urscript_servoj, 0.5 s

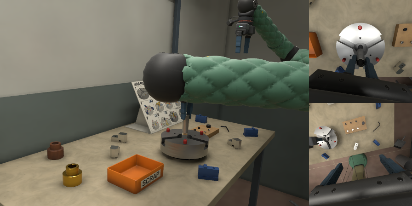R joints 98 49 -64 118 -69 115 -105, 606 -212 460, 0 0 -100, 0 -100 0, 110. L joints 92 39 -92 111 91 -89 57, 718 93 171, 0 1 -100, -25 -97 0, 25. Torso joints 678. Base. Camera 208 1048 451, 57 -80 -21, -81 -59 5
servoj([1.7180, 0.8633, -1.1167, 2.0587, -1.2000, 2.0108, -1.8408]) # right
rq_move(0) # right
servoj([1.6071, 0.6823, -1.5988, 1.9324, 1.5859, -1.5578, 1.0013]) # left
rq_move(196) # left
set_torso([0.678])
set_base([0.000, 0.000, 0.0000])

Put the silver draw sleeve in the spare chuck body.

servoj([1.5574, 0.6849, -1.6151, 1.9332, 1.5357, -1.5205, 1.0100]) # left
rq_move(255) # left
set_base([0.000, 0.000, 0.0001])
